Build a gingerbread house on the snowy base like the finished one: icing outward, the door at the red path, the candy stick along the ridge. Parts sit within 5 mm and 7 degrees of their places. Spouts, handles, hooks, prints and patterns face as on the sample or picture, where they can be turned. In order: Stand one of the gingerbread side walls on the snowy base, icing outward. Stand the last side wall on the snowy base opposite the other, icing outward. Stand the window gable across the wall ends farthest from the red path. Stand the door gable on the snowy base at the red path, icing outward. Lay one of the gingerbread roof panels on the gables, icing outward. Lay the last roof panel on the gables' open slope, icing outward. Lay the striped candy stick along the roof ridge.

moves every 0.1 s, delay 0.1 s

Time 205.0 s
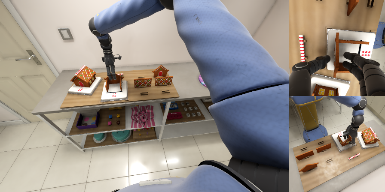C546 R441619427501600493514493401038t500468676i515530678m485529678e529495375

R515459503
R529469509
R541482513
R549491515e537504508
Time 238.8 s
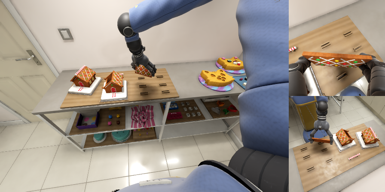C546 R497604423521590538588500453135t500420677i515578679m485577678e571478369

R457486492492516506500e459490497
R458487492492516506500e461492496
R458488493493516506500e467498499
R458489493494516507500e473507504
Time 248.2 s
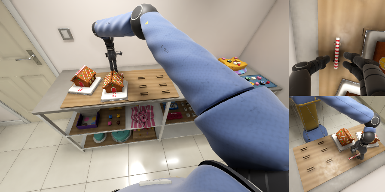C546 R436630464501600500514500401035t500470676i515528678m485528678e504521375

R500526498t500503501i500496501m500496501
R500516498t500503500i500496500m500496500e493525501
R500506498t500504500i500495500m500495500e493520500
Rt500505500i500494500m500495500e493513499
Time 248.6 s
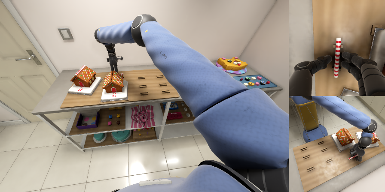C546 R436640464501600500514500401027t500473676i515523678m485524678e504529376

R501499498i500495500m500495500
Rt500504500i500495500m500495500
Rt500504500i500495500m500495500
Rt500504500i500495500m500495500
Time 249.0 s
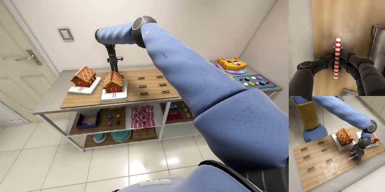C546 R436641464501600500514500401016t500479676i515517678m485518678e504530377

Rt500504500i500499500m500495500
Rt500504501m500501500
Rt500501500i500497499m500498499
R500499498t500504498i500493498m500495498
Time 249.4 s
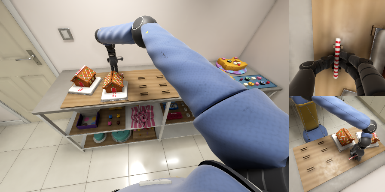C546 R436641464501600500514500401011t500483677i515516679m485517679e504530377

R500498498t500507496i500490497m500491497
R500490498t500508496m500491497
R500480498
R500470497500503500500m500493497
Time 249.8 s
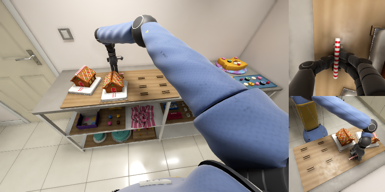C546 R436638464500600500514500401009t500483676i515514678m485514678e504529377

R501465495500507500500t500509497i500493497
R501465493500512500500
R502470490499516500500
R501475487499518500500
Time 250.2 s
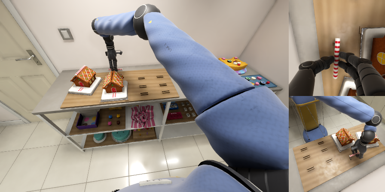C546 R436624462500600500498500400009t500482676i515514678m485514678e507520376

R502475485499519500500
R502476483500519499500e507484498
R502476482500519500500e507480498
R502478480499519500500e509481497
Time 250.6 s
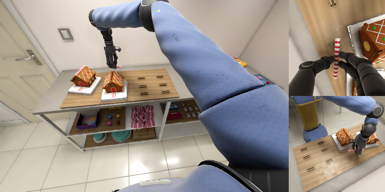C546 R437615456501600500474501403009t500483676i515514678m485514678e512514376

R502479479499519500500e511481497
R501481477499518500500e511482497
R502481477500518500500e513482497
R502483476500519500500e514486498
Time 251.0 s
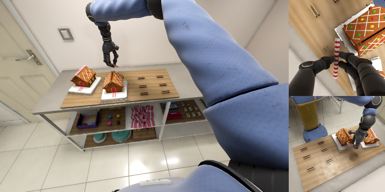C546 R438607448500600500449500414009t500483676i515514678m485514678e520503376

R503484475499519500500e513487498
R502485474499519500500e512486497
R502487473499519500500e513489498
R502487473499519500500e513489498
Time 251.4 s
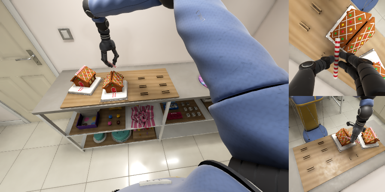C546 R439601438500600500427500432009t500483676i515514678m485514678e527495374

R502489473499518500500e512488497
R502490473500518500500e512491498
R502492472500519500500e512492498
R502495471499519500500e511491497
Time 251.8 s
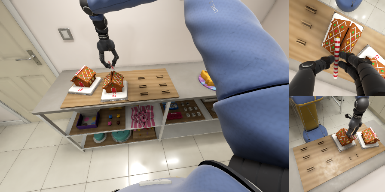C546 R440597427500600501411500454009t500483676i515514678m485514678e534488373

R502497471499518500500e511495499
R502503472499517500500e512503503
R502508475499516500500e511509506
R502511483499510500500e507510506
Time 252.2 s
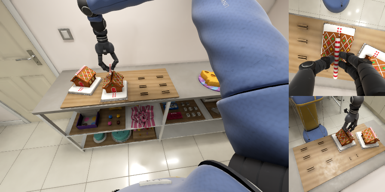C546 R442597416500600500402500479009t500483676i515514678m485514678e540486373

R500510491500505500500
R499506495
hold
R499499498
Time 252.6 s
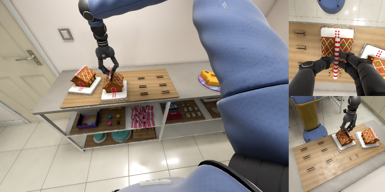C546 R442601412500600500401500486009t500483676i515514678m485514678e543488374

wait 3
R499499499
hold
R499499499
hold
R499499499
hold
R499499499
R500502500499500500500
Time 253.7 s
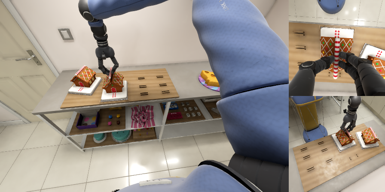C546 R442601413500600500401500486009t500483676i515514678m485514678e542488375

R500506501498500500500
R500509502498500500500
R500509501498500500500
R500507499
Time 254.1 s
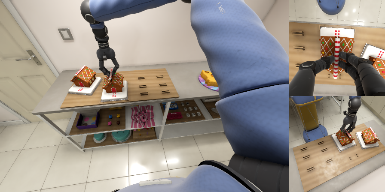C546 R442605414500600498401499486009t500483676i515514678m485514678e542491376

R500505498t500509496m500494498
R499504498
R499503499
hold
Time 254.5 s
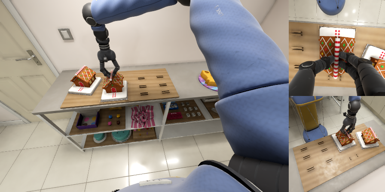C546 R442607414500600497401499486009t500483676i515514678m485514678e542493376

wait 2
Rt500505498i500496499m500497499
R500498498t500499500i500499500m500499500
Rt500499500i500502500m500501500
R499497499t500498500i500503500m500503500
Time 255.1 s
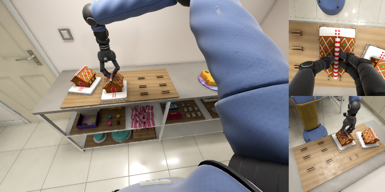C546 R442607414500600497401499486011t500481676i515515679m485515678e542493377

R499490499t500497500i500504500m500504500
R499481498t500492500i500509500m500509500
R499467495t500484501i500516500m500516500e496475487
R500456492t500478501i500522500m500522500e495462480
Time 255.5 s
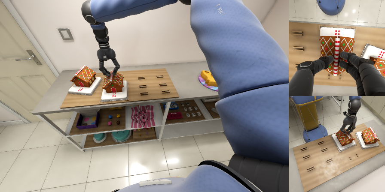C546 R442604413500600497401499486020t500477676i515520679m485520678e542491376

R501450486t500477500i500524500m500524500e499463480
R501451483t500485499i500517499
R501458484e502475485
R501467486t500498500e498472481
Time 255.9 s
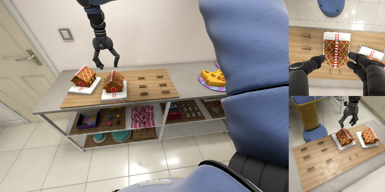C546 R443585409500600497401499486071t500452677i515545679m485545678e543476368

R500481492i500501500e495481486
hold
R499499501
hold
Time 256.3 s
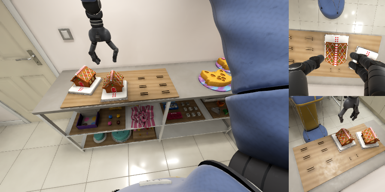C546 R443576406500600497401499486076t500450677i515549678m485548678e543467362

hold
hold
hold
hold
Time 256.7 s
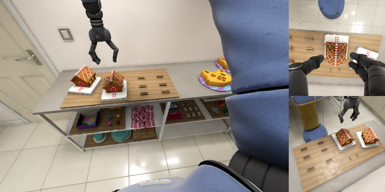C546 R443576406500600497401499486076t500450677i515549678m485548678e543467362

hold
hold
hold
hold
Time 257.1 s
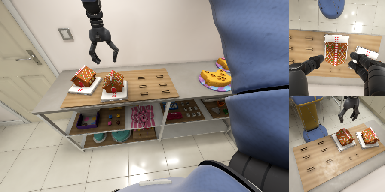C546 R443576406500600497401499486076t500450677i515549678m485548678e543467362

hold
hold
hold
hold
